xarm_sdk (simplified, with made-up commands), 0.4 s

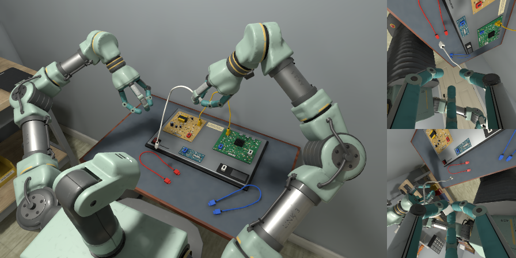R 442 -25 1295, 1 55 -83, -90 -37 -25, 13, tips 0 -16 146, 8 5 145, -14 8 146. L 468 196 1175, -10 -60 -80, 99 -11 -4, 37, tips 0 26 147, 23 -13 147, -23 -13 146. Base. Camera -90 -226 1744, 65 28 -71, 40 -92 1
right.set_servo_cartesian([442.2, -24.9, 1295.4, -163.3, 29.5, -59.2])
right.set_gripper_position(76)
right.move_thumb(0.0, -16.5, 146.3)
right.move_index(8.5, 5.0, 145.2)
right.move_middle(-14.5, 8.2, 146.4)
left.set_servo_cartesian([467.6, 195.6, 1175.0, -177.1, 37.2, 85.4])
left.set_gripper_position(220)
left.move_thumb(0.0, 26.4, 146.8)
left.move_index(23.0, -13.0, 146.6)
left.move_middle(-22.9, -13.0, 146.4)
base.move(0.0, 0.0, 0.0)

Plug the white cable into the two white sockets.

right.set_servo_cartesian([467.6, -55.3, 1389.7, -154.7, 37.0, -52.3])
right.set_gripper_position(2)
right.move_thumb(-1.0, -5.6, 141.3)
right.move_index(8.5, 5.0, 144.2)
right.move_middle(-4.1, -4.4, 138.4)
left.set_servo_cartesian([462.0, 148.3, 1175.2, -179.1, 45.4, 57.2])
left.set_gripper_position(217)
left.move_thumb(0.0, 27.1, 146.6)
left.move_index(23.0, -13.0, 146.7)
left.move_middle(-23.3, -13.0, 146.6)
base.move(-0.1, 0.0, 0.0)
